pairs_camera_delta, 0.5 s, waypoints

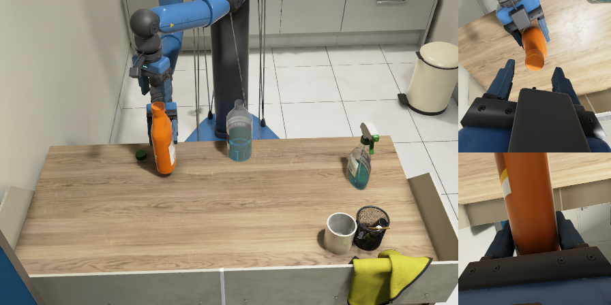R -206 -39 1503, 10 92 -38, 100 -8 6, 64. L -210 -171 1375, 2 70 71, 87 34 -36, 64. Camera 1169, -2 -70 -71

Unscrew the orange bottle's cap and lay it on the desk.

R: position x=+0 y=-3 z=-1 rotation rx=-0.4 ry=+0.0 rz=+0.0 grip=-6 | L: position x=+0 y=-2 z=+1 rotation rx=-0.1 ry=+0.0 rz=+0.0
